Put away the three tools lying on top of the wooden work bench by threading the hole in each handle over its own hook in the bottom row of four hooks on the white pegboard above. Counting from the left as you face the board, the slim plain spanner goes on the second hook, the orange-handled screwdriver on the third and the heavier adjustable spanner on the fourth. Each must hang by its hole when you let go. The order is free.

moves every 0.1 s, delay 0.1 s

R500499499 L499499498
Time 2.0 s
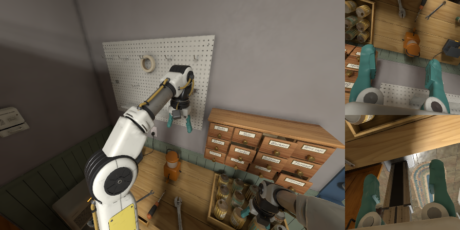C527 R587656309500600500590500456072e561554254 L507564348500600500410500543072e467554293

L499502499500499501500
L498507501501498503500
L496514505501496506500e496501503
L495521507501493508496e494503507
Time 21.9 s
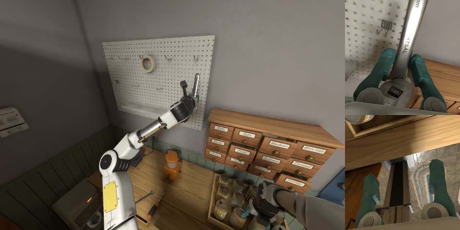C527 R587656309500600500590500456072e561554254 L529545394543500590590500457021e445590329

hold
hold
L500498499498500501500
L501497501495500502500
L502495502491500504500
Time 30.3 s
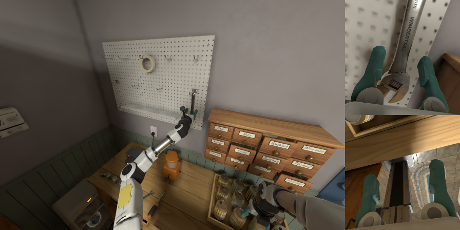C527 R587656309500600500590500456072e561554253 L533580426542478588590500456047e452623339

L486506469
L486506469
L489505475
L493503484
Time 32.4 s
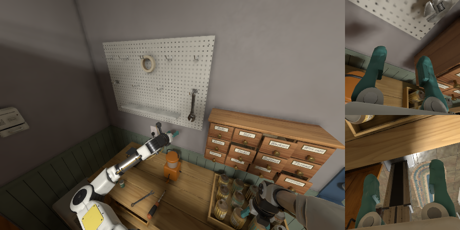C527 R588656309500600500590500456072e562554254 L500610401549529582586467461044e416622313

L473530497475487499500e498493497
Re500500500 L475529496476485498497e500495500
L476528495477483498500e500494501
L475528494478482498500
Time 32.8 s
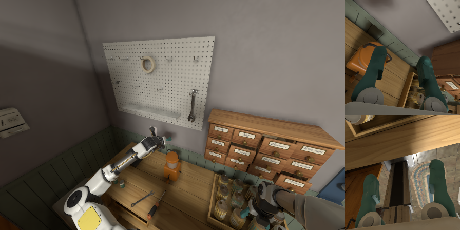C527 R588657309500600500590500456072e562554255 L490623400537553576589457487044e415621311

L476526493479482498500
L476527492480481498500
L477527490481479498500
L476527489482478498500
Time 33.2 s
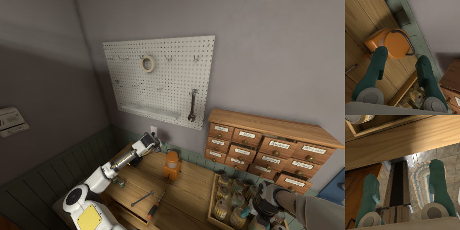C527 R588656309500600500590500456072e562554254 L479634398521574564586455524041e415619312

L476528487483477498500
L477528486484476499497
L478529485485476500500
L479530483486476500496
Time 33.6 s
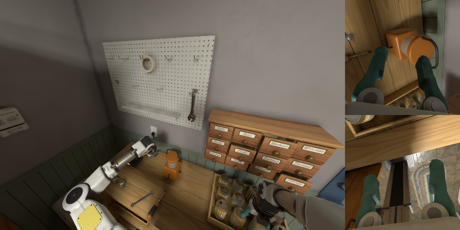C527 R588656309500600500590500456072e562554254 L469646394505587549571463560041e415618312

L480531481487475501500e499506500
L481533479488475502500e501509501
L482535478488475503500
L484536477488475504500
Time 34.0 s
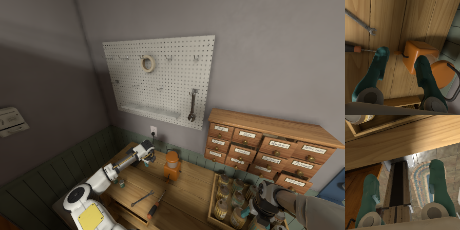C527 R588656309500600500590500456072e562554254 L460661386488595528541479589037e415621311

L485537476488475505500
L487537476489475506497
L488538478490475507500
L489538480491475509500
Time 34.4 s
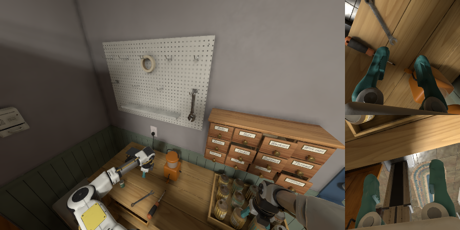C527 R588656309500600500590500456072e562554254 L454675378477597508512494599037e416624312

L489537482493475510500e510518510
L489537484494475511500
L490536486496475511500
L492533488497477511500
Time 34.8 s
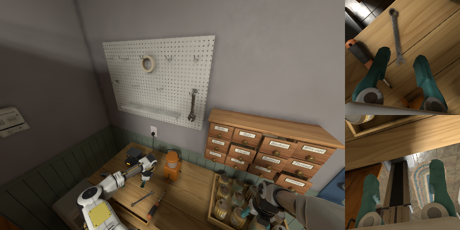C527 R588656309500600500590500456072e562554254 L448693370463592485472505596034e421632317

L494527489498480509500
L495522491499483508497
L497515494499488506500
L498509496500492504500
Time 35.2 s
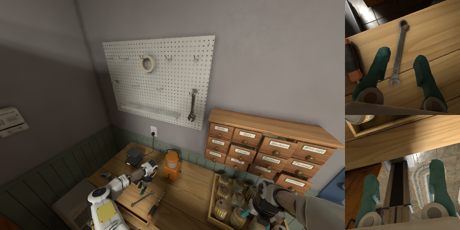C527 R588656309500600500590500456072e562554254 L446704367458587472448502585034e424637319

L500504497500496502500
L500501498
hold
hold
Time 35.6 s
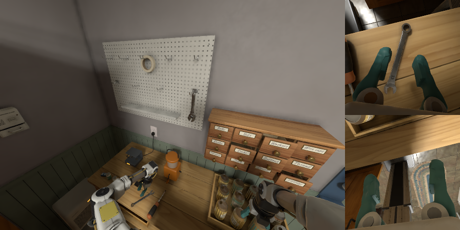C527 R588656309500600500590500456072e562554254 L445707366457585468441501581031e425638320

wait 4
L503502501
L507506504500501500500
L512512507
L516517510501502500500
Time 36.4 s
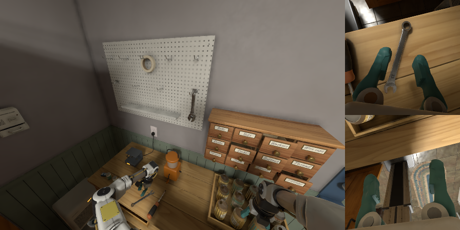C527 R588656309500600500590500456072e562554254 L446708367457585469442501581031e427639321

L518520511501502500500
L518521512501502500500
L516520510
L513518508501501500500
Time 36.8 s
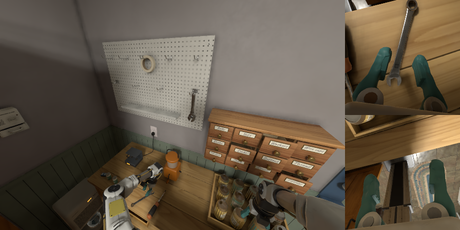C527 R588656309500600500590500456072e562554254 L453716372456585470444501583031e435643326

L508515504
L504513501501501500500
L502511499
L501510499
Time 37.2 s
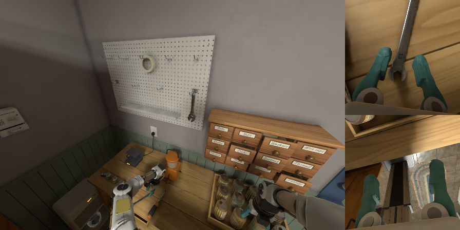C527 R587656309500600500590500456072e561554254 L456723374456585470445500583031e441646328

L500508499
L500507499
L501504499
hold
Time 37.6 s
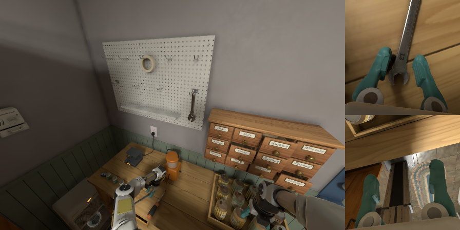C527 R587656309500600500590500456072e562554254 L456727374456585471445500583031e443648329

L501502499500500500490
L501502499500500500490
L500502499500500500490
hold
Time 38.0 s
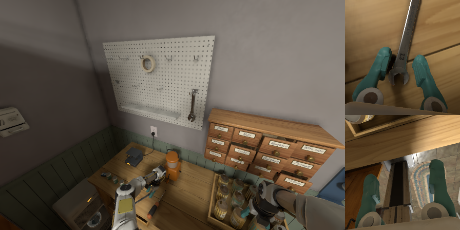C527 R588656309500600500590500456072e562554255 L457727375455584471445500583031e444648329

L500502499501500499475
hold
L499502500500500500500
hold
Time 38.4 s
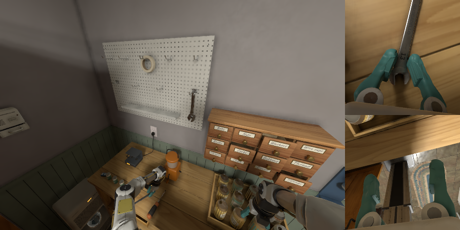C527 R588656309500600500590500456072e562554255 L457727375456585471445500584015e443648329

hold
hold
L497496497
L494489495
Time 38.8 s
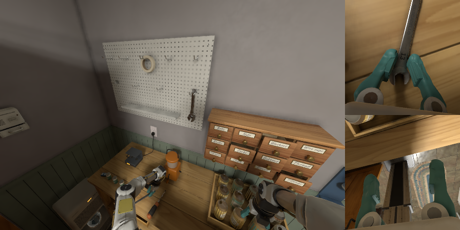C527 R587656309500600500590500456072e561554255 L457727375456585471445500583015e444648329

L490481492
L488473492e478491490
L492479494
L497491497500500500500
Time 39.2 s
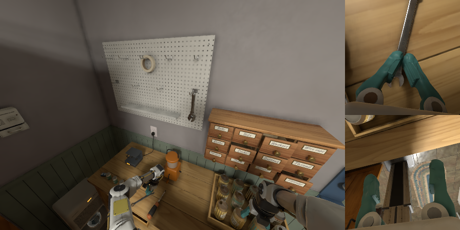C527 R587656309500600500590500456072e562554253 L453720372456585471445500584000e437645326

hold
hold
L498496497500500500510
L495492494500500501516
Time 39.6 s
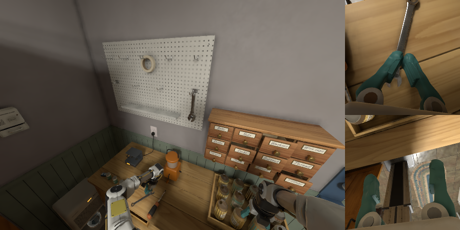C527 R587656309500600500590500456072e562554254 L453718372456585471445500584000e435644325

L491486491
L489482489499500501527
L488480488498500501500
L488481489498499502505
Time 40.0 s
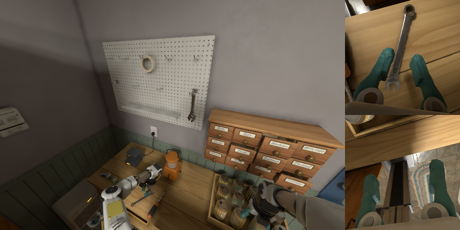C527 R587656309500600500590500456072e562554254 L449714369455584471445500584027e431642323

L491485491
L493489493
L497494496
L499497498
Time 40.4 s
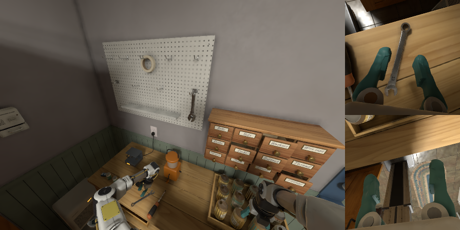C527 R588656309500600500590500456072e562554254 L445707366454583469445500583032e426639320

hold
hold
hold
L503502500
L507506503
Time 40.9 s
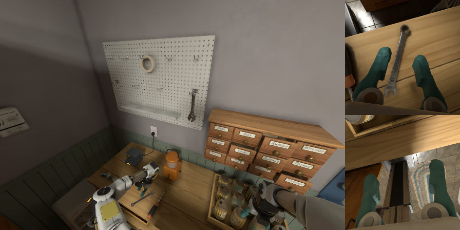C527 R588656309500600500590500456072e562554254 L445708366454583469445500583032e426639320

L512512507500501501500
L515516510
L517520511
L518521511
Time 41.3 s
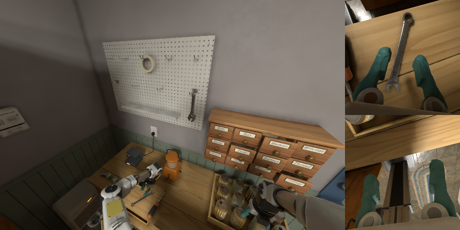C527 R588656309500600500590500456072e562554254 L450713370453583469445500584032e431641324

L516520510
L512517507
L507515504
L504512501
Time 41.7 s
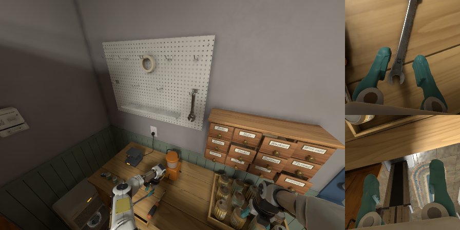C527 R587656309500600500590500456072e561554254 L456722374453582469445500584032e442646329

L501511500
L500509499500501500500
L500508499
L501507499
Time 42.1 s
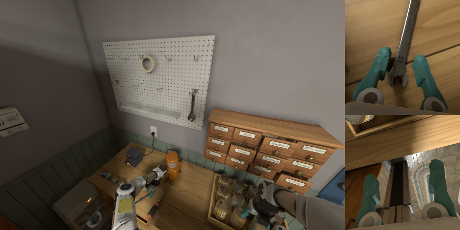C527 R587656309500600500590500456072e562554254 L456727374453582469446500584032e444648329

L501504499
L501503499501500500490
L501503499501500500490
L501503499500500499490
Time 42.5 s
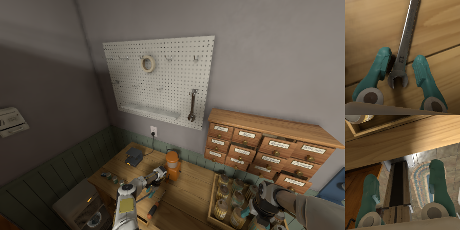C527 R588656309500600500590500456072e562554255 L456727375452582469446500584032e445648330

hold
L499502500500500500477
hold
hold
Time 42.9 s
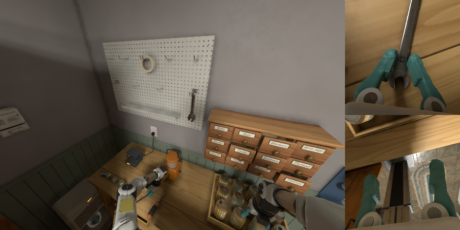C527 R588656309500600500590500456072e562554254 L456727374452582469446500584015e445648330

hold
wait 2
L500496498
L499490497
L495483495
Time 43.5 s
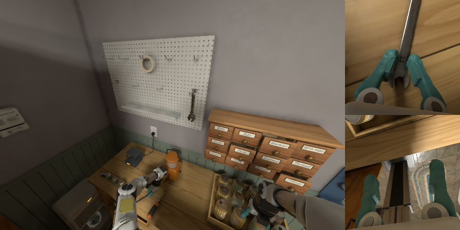C527 R587656309500600500590500456072e561554254 L456726374452582469446500584007e445648330

L492476494
L494482495
hold
hold
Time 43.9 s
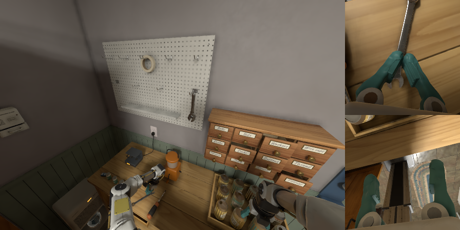C527 R588656309500600500590500456072e562554254 L454719372453583470446500584000e439644328

hold
L498497497501500499510
L495494494502500497511
L490491490503500495500
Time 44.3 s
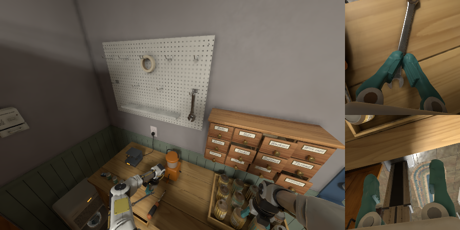C527 R587656309500600500590500456072e561554254 L453719372453583470446500584000e438644327

L487489488504500494521
L484487485505499492500
L483485484506499491508
L483485484505500492500
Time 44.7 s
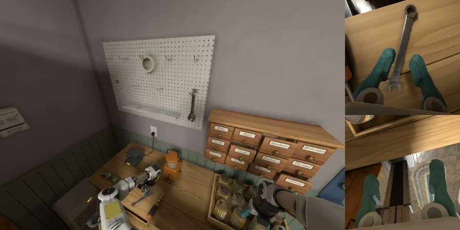C527 R587656309500600500590500456072e562554254 L448714367462589475446500584026e424641317

L486487487504500493503
L490490490503500495500
L493493493502499497500
L496496496501499498500
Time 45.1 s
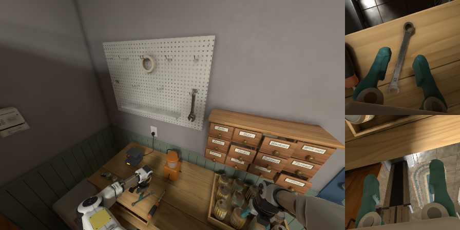C527 R588656309500600500590500456072e562554254 L443710363470593481446500584032e418638310

hold
hold
hold
L503503501
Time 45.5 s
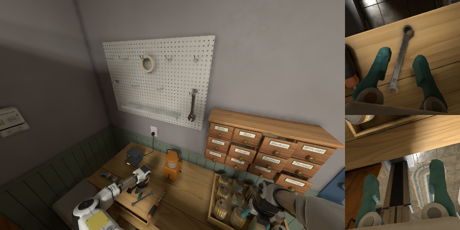C527 R588656309500600500590500456072e562554254 L442709362472594481445500584032e416638308

L506508503
L510515508
L513519511
L513521511501501501500
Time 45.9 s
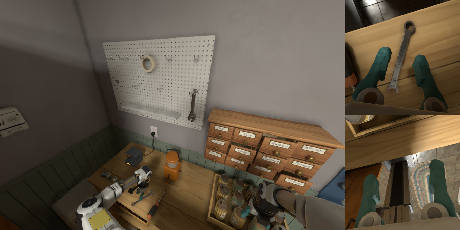C527 R588656309500600500590500456072e562554254 L444714365472594481445501584032e420641313

L512520509
L508518505
L504514502
L502512500
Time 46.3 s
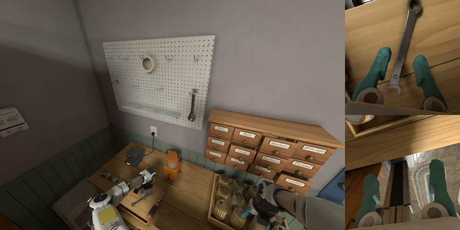C527 R588656309500600500590500456072e562554254 L448722368471594481446500584032e424644316

L501510500
L500509499
L501508499
L501505499
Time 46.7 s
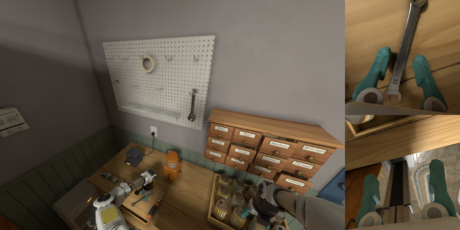C527 R588656309500600500590500456072e562554254 L448727369471594482446500584032e426646317

L501502499
L501502499500500500468
hold
hold
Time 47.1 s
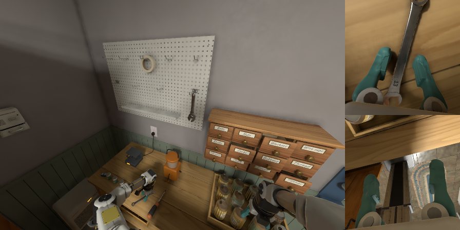C527 R588656309500600500590500456072e562554255 L448727369471594481446500584032e427647317

hold
hold
hold
hold
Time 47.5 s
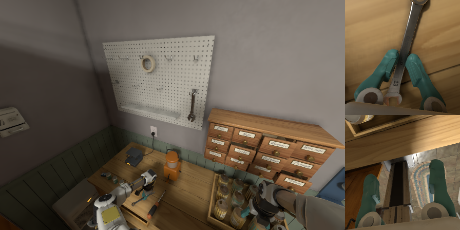C527 R588656309500600500590500456072e562554254 L449728369471594481446500584011e427647317

hold
L499496499
L499490499500501500500
L498484501500505499500e494495497
L497479503500509500500
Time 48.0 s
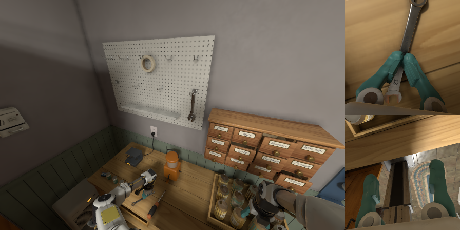C527 R588656309500600500590500456072e562554254 L448725369470594482447500585000e425645316

L497484502500508500500
hold
L501498499
L500499499500500500532
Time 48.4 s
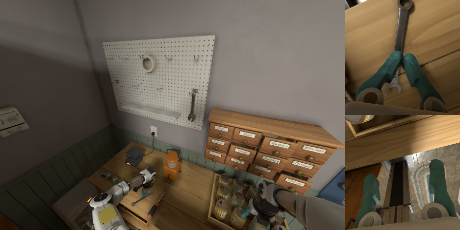C527 R588656309500600500590500456072e562554254 L448720370469594484454500589000e424643316

L500499499
hold
hold
hold
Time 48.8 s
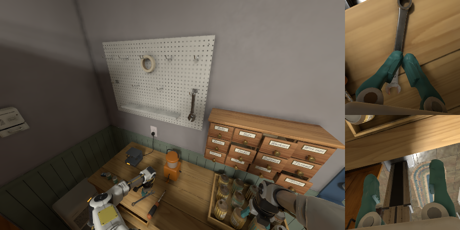C527 R588656309500600500590500456072e562554254 L448720370470594484454500589016e424643316

hold
hold
L501502498500498500500
L502506497500496500500
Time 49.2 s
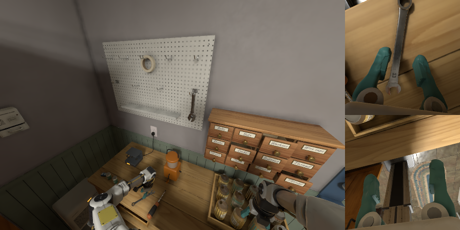C527 R588656309500600500590500456072e562554254 L448720370470594484454500589032e424643316

L503510496500494500500
L503513496500493500500
L502513497501494500500
L501511498
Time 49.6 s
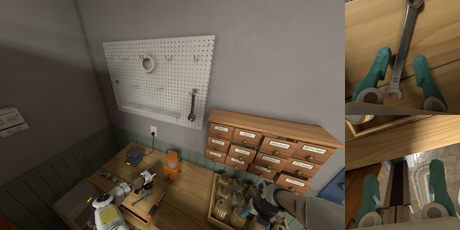C527 R588656309500600500590500456072e562554254 L448726369471594481446500584032e426646316

L501506499
hold
L500501499500500500490
L500501499500500500490
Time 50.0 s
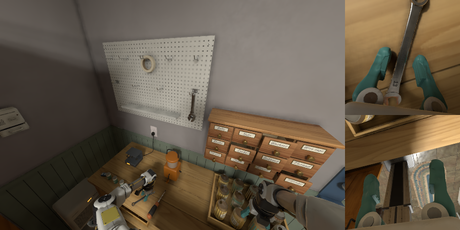C527 R588656309500600500590500456072e562554254 L448727369471594481445500584032e427647317

L500501499500500500490
hold
L500501499500500500480
hold
hold
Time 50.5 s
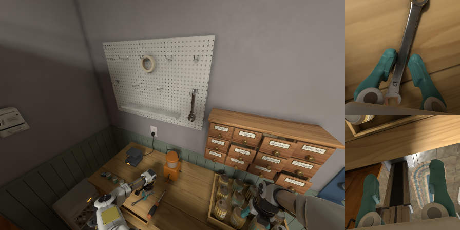C527 R588656309500600500590500456072e562554254 L448728369471594481445500584013e427647317

hold
L501500498500500500497
hold
hold
L500500499500503500500
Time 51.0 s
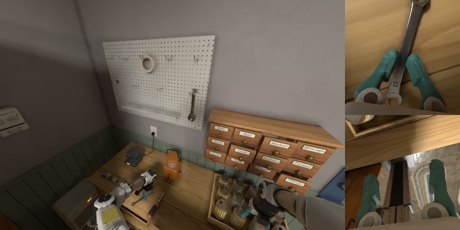C527 R588656309500600500590500456072e562554254 L448728369471594481445500584012e427647317

L499500499500507500500
L498500499500511500500
L496500499500514500500
L494500498500517500500
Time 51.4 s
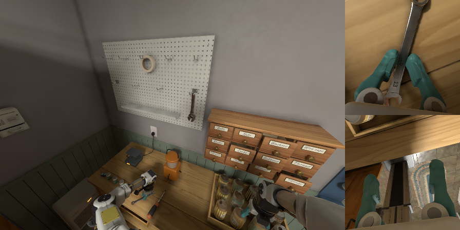C527 R587656309500600500590500456072e561554254 L448728370469594484455500589012e426646317

L493501499500521500500
L492501499500524500500
L492501499500527500500
L492501499500529500500
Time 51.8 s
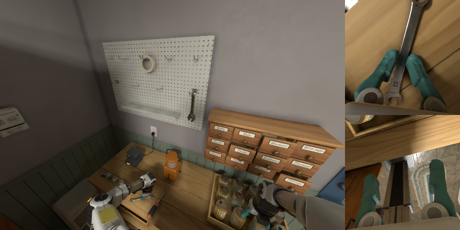C527 R587656309500600500590500456072e561554254 L445728370466594496489500599012e422642315

L493501499500529500500
L494501498500529500500e490491491
L494501498500529500500e490492490
L495501498500529500500
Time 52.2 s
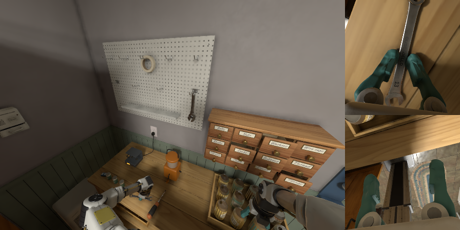C527 R588656309500600500590500456072e562554254 L443728370467594508525500597012e419639313

L495501498500529500500
R500499499 L495501498500529500500
L495501497500529500500
L496501497500529500500
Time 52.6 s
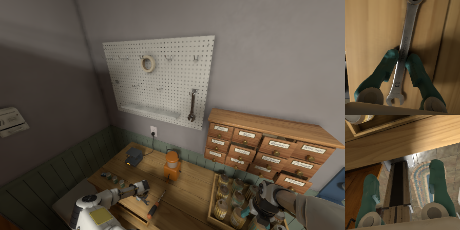C527 R587656309500600500590500456072e561554254 L441728369474594522565500576012e414632309

L497501497500529500500
L497501496500529500500
L497501496500529500500
L498501496500529500500
